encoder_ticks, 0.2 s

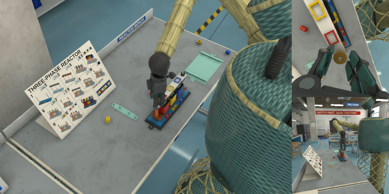R joints 110 20 67 132 -87 -66 -127, 448 62 181, 0 0 -100, -82 57 0, 40. Torso joints 706. Base. Camera -100 744 1253, 43 -47 -77, -74 -68 0
3296,2272,2805,3552,1061,1299,603,40,706,0,0,2048

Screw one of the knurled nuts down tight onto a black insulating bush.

3289,2276,2811,3552,1058,1293,348,40,706,0,0,2048
